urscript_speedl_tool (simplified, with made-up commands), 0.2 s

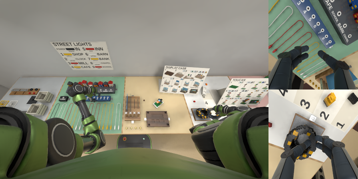R 681 808 216, 2 100 -3, 54 -4 -84, 10, tips 0 -14 146, 12 13 147, -12 13 147. L -340 738 351, 0 100 0, 67 0 74, 24, tips 0 21 146, 12 -20 147, -12 -20 147. Base. Head 0 59. Camera 890, 0 86 51, 100 0 0

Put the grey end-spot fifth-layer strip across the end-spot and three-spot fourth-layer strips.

right: speedl(in_tool([0.001, -0.005, 0.009, 0.00, 0.00, 0.00]), a=5)
right: rq_move(255)
right: set_thumb([0.000, 0.000, 0.000])
right: set_index([0.000, 0.000, 0.000])
right: set_middle([0.000, 0.000, 0.000])
left: speedl(in_tool([0.000, 0.000, 0.000, 0.00, 0.00, 0.00]), a=5)
left: rq_move(206)
left: set_thumb([0.000, 0.000, 0.000])
left: set_index([0.000, 0.000, 0.000])
left: set_middle([0.000, 0.000, 0.000])
set_base([0.000, 0.000, 0.00])
set_head([0.00, 0.00])
